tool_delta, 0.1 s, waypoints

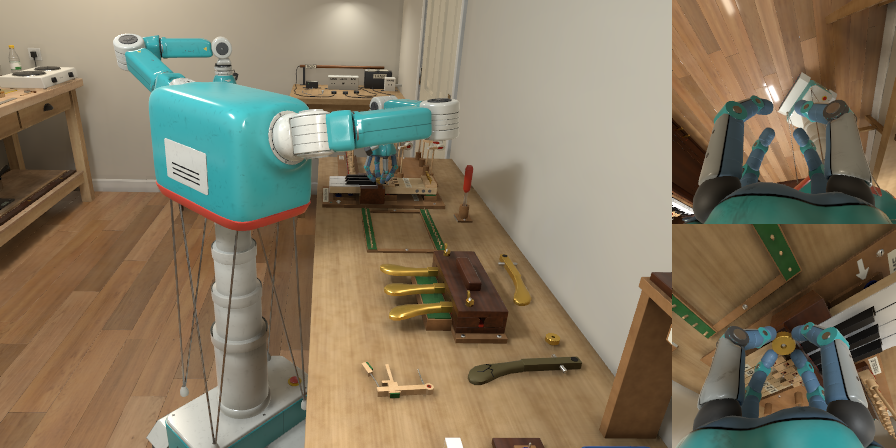R 148 516 1504, 0 100 0, -21 0 98, 28, tips 0 -21 123, 21 0 123, 0 21 123, -20 0 123. L -380 391 1830, 1 100 1, 87 -1 50, 36, tips 0 25 123, 25 0 123, 0 -24 123, -25 0 123. Base. Camera 1460, 1 41 91, 100 -2 0

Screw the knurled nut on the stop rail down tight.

R500499500500500515492t500504500i495500500m500495500r505500500 L500500501500500500501t500500500i500500500m500500500r500500500
